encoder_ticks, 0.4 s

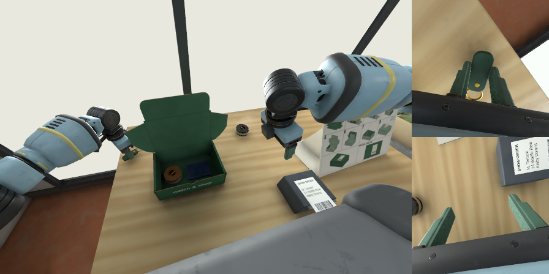R joints 136 57 -108 126 90 -103 -24, 406 -326 193, 1 -37 -93, -100 0 -1, 86. L joints 99 24 -79 58 75 -86 -22, 637 212 32, 0 0 -100, 83 56 0, 29. Torso joints 419. Base. Head -15 46. Camera 186 -22 528, 67 -19 -72, -27 -96 0
3596,2700,825,3479,3070,871,1771,86,3175,2317,1154,2713,2897,1069,1799,29,419,0,0,2048,1873,2569

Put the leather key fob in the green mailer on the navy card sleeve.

3596,2700,824,3479,3070,871,1771,86,3188,2491,1181,3014,2935,986,1852,23,419,0,0,2048,1873,2569
